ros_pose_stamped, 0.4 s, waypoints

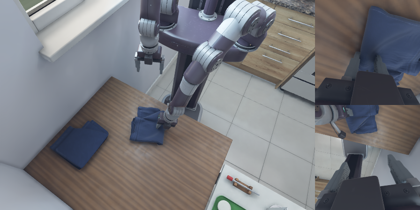R 280 -179 321, 0 0 -100, 21 -98 0, 94. L 402 -68 19, 7 -25 -97, 23 -94 26, 36. Base. Camera 807 15 957, -49 -14 -86, -32 95 3
right_pose: {position: {x: 0.2796, y: -0.1793, z: 0.3212}, orientation: {x: -0.994, y: -0.107, z: 0.002, w: 0.000}}
right_gripper: {position: 0.0940}
left_pose: {position: {x: 0.4018, y: -0.0682, z: 0.0191}, orientation: {x: 0.984, y: 0.121, z: 0.018, w: 0.129}}
left_gripper: {position: 0.0363}
base: {forward: 0.0000, left: 0.0000, turn_left: 0.000}

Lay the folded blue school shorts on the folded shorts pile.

right_pose: {position: {x: 0.2798, y: -0.1800, z: 0.3211}, orientation: {x: -0.994, y: -0.107, z: 0.002, w: 0.000}}
left_pose: {position: {x: 0.4032, y: -0.0738, z: 0.0180}, orientation: {x: 0.977, y: 0.119, z: 0.021, w: 0.173}}
left_gripper: {position: 0.0274}
base: {forward: -0.0002, left: -0.0001, turn_left: 0.000}
